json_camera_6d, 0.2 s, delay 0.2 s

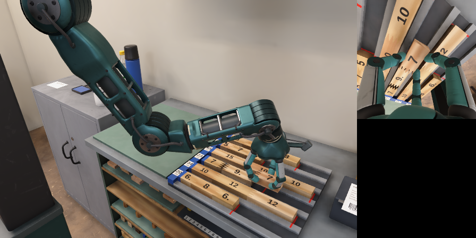R 253 173 754, 6 89 46, -65 38 -66, 42, tips 0 -34 152, 23 13 151, -23 13 151. Base. Camera 579, -5 -89 -46
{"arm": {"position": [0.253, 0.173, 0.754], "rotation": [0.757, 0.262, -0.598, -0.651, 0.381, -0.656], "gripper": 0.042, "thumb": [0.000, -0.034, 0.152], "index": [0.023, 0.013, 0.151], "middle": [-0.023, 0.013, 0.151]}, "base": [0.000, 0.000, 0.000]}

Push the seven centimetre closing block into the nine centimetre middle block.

{"arm": {"position": [0.252, 0.184, 0.760], "rotation": [0.752, 0.265, -0.604, -0.657, 0.379, -0.652], "gripper": 0.027, "thumb": [0.000, -0.024, 0.149], "index": [0.018, 0.008, 0.149], "middle": [-0.018, 0.008, 0.150]}, "base": [0.000, 0.000, 0.000]}
